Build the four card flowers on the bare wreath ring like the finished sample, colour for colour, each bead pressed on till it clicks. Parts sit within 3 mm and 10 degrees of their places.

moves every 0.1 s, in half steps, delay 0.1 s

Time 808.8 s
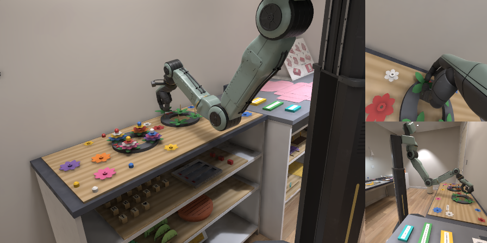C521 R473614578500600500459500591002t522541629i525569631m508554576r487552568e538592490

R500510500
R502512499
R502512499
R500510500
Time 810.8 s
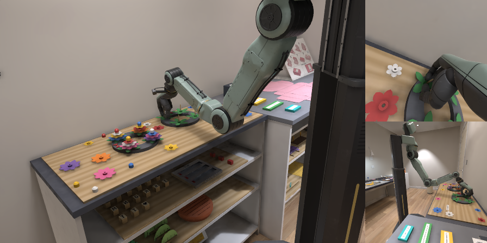C521 R473622578500600500459500591005t522539628i524572631m508554577r487551569e540594488

Rm500500507r500499506
Rm500499506r500498505
Rr500498504
Rm500500502
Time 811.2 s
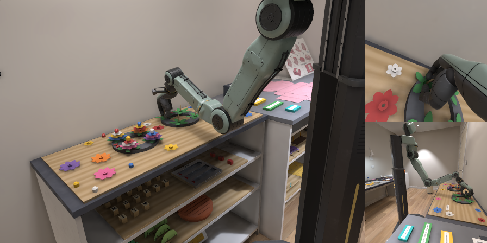C521 R473622578500600500459500591007t522538628i524575631m508552588r487549578e540594488

Rm500500502
R500496500r500500501
R500476500
R504454499
R527448501
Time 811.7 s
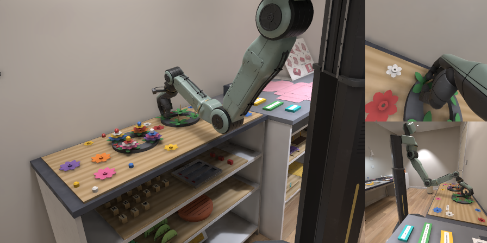C521 R473622578500600500459500591007t522538628i524575631m508552590r487548580e539594488

R556454503
R580474503
R597490503
R604500503
